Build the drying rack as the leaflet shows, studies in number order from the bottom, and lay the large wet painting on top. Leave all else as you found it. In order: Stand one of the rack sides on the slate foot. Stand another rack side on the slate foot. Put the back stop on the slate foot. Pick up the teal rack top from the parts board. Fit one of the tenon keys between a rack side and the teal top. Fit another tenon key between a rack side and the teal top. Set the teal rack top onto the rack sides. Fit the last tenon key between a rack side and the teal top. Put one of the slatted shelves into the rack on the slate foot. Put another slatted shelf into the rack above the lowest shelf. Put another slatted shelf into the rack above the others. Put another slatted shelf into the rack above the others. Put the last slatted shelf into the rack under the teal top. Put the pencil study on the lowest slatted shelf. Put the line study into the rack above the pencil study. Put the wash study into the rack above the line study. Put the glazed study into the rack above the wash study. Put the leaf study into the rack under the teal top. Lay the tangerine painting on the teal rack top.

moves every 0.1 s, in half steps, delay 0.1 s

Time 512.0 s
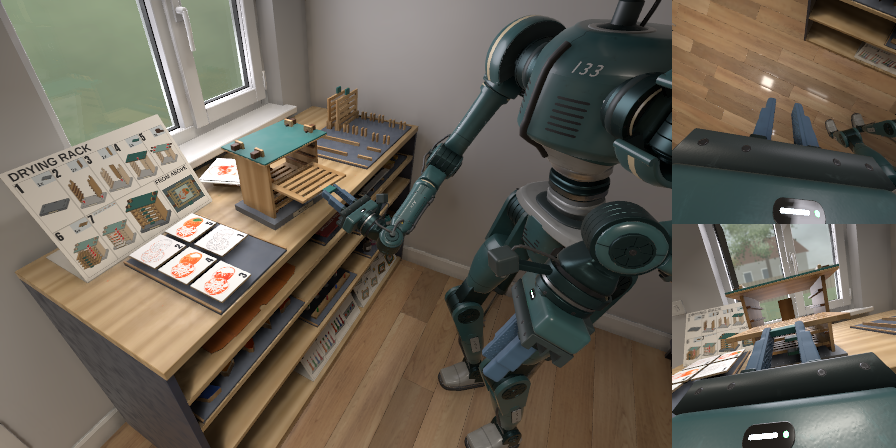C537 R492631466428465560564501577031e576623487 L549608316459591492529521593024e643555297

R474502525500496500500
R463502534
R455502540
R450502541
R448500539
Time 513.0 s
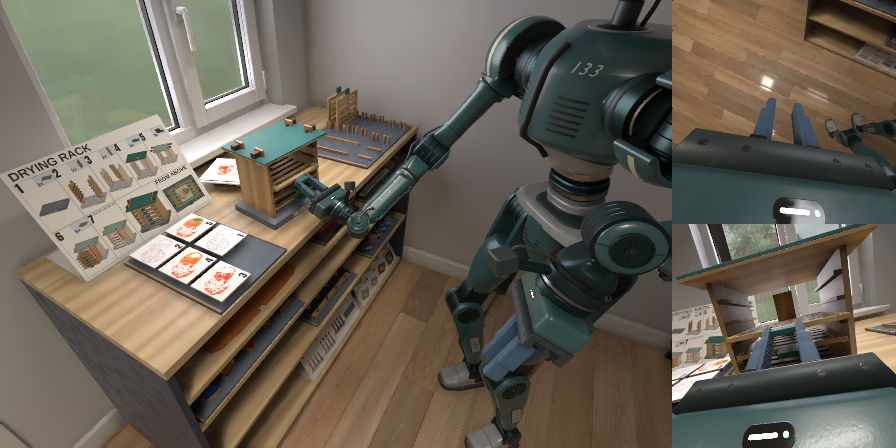C537 R472632483427465558562501578031e566617491 L549608316459591492529521593024e643555297

R490500508
hold
hold
hold
R500500500500500500515
hold
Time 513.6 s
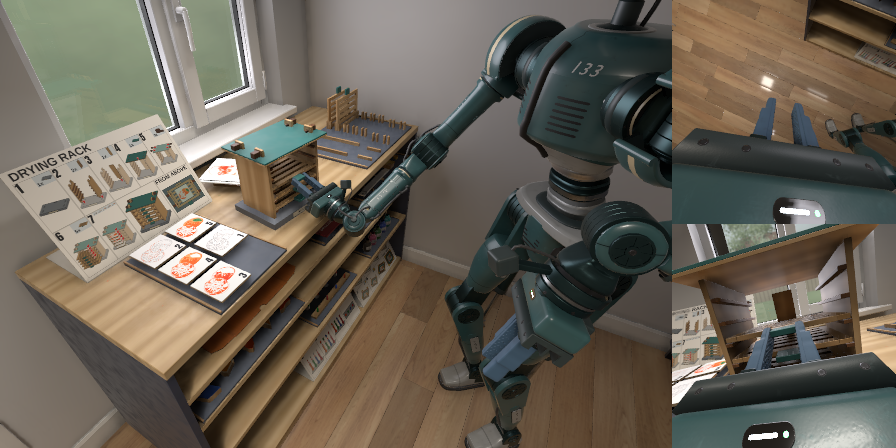C537 R470632485427465558562501578031e565616490 L549608316459591492529521593024e643555297

hold
hold
R503502497
R510504492
R520508483500498500500
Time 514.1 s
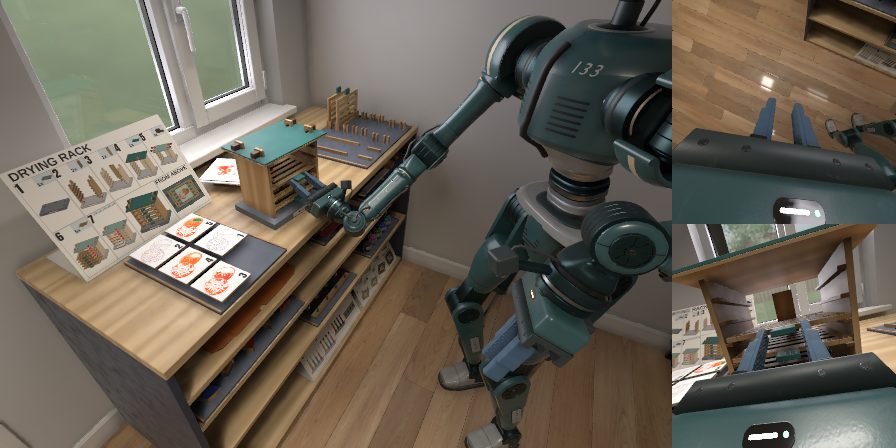C537 R470633485427465558562501578046e565616490 L549608316459591492529521593024e643555297

R530510476
R534498477504496498500
R534476480508490497500
R528448493514484494500
R519418503517478491500
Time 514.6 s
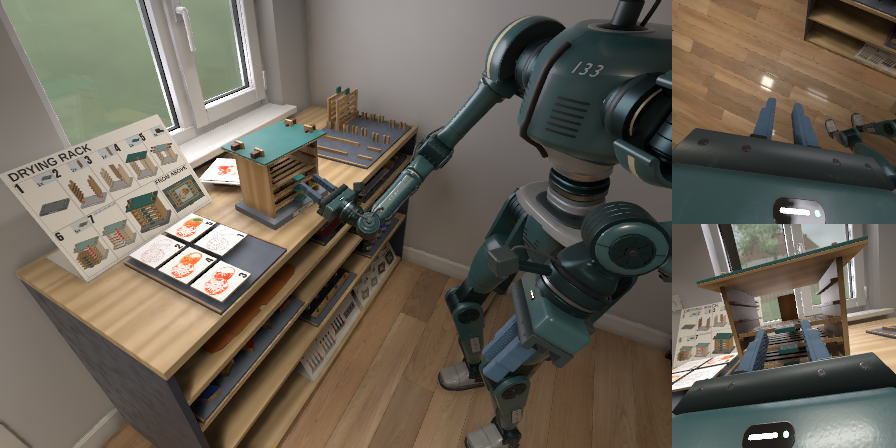C537 R478630479423465553557496582046e570619495 L549608316459591493529521593024e643555297

R512398514519472491500
R509386517521470492500
R506384517520468493500e510438620
R506382517518466492500
R508382518517466494500
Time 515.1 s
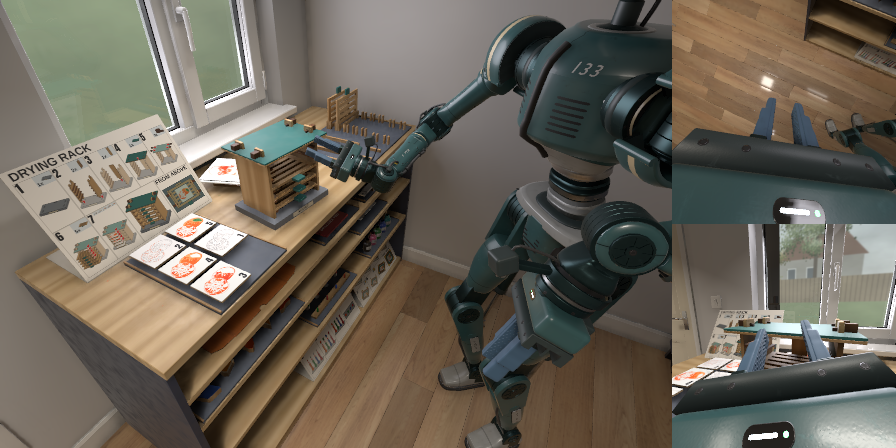C537 R481602483409465524533477592046e576610526 L549608316459591493529521593024e643555297

R508384518515464495500
R504398528512468492500
R497422545509474487500
R489448568505482483500
R480478590503488479500
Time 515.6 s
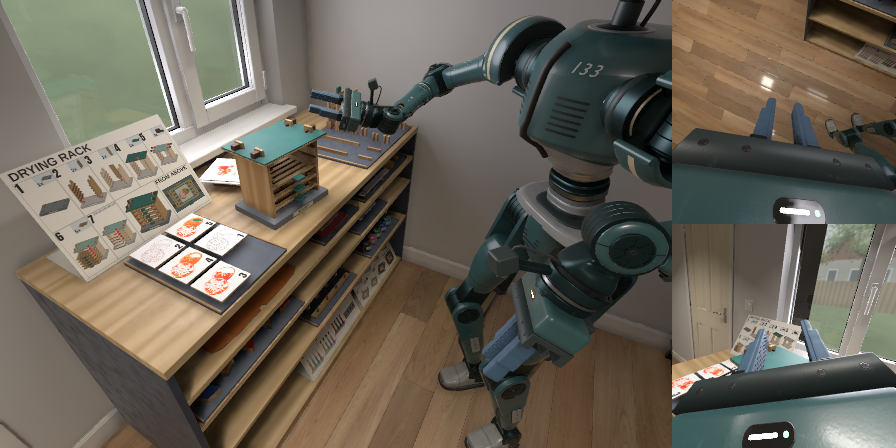C537 R482576492404473494504464593046e581584551 L549608316459591493529521593024e643555297

R473500605502494474500
R469512615500498473500
R470514616499500472500
R469516618500498470500
R469516618500496470500
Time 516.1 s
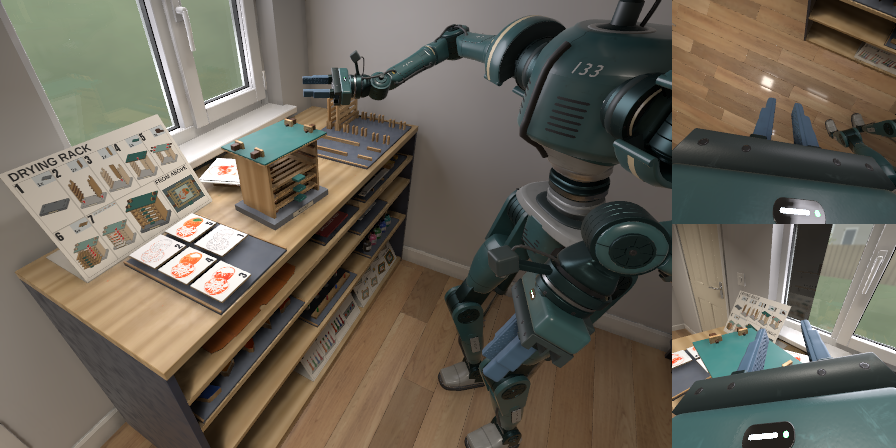C537 R474577521401497489490465593046e591559561 L549608316459591493529521593024e643555297

R470516616500496473500
R478514596499498477500
R486510560501498484500
R493504531500498492500
R494504524500498494500
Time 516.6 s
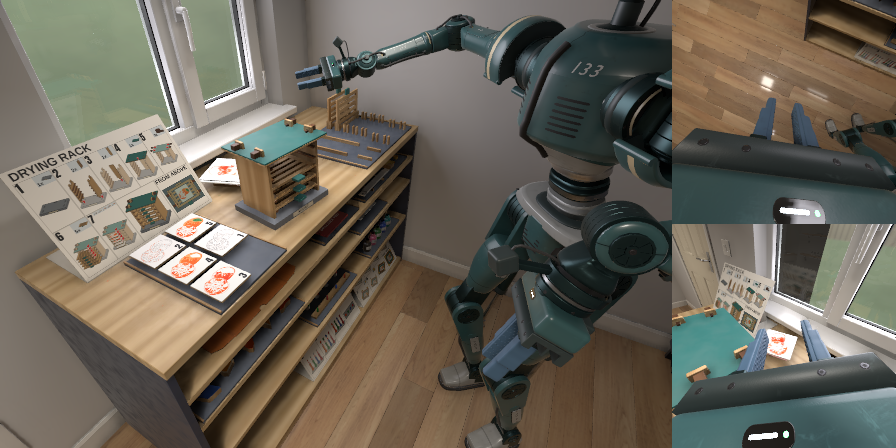C537 R468580544403517486481467593046e594553562 L549608316459591492529521593024e643555297

R496508529501500493500
R494506527501500493500
R495502523501498496500
R495502523500498497500
R494502524498498496500
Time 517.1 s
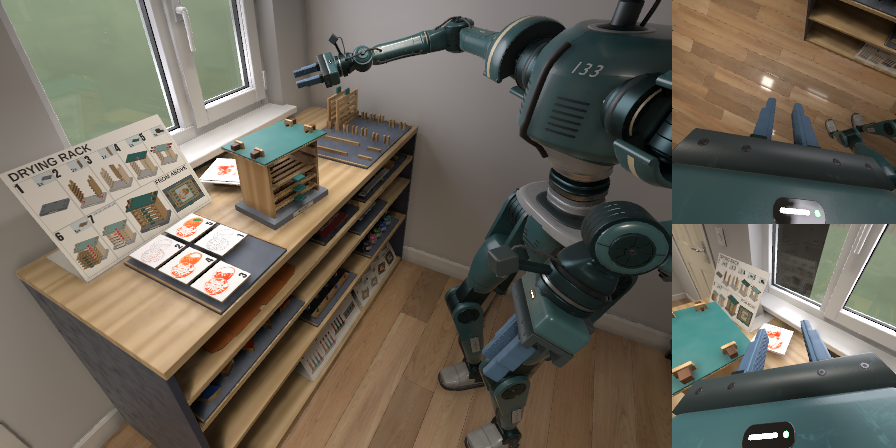C537 R466581551404523485478468592046e593554562 L549608316459591492529521593024e643555297

R492506533498496493500
R485510564501496484500e477520495
R482516594499498475500e458520489
R492522598493504469500e458510486
R511532589487514464500
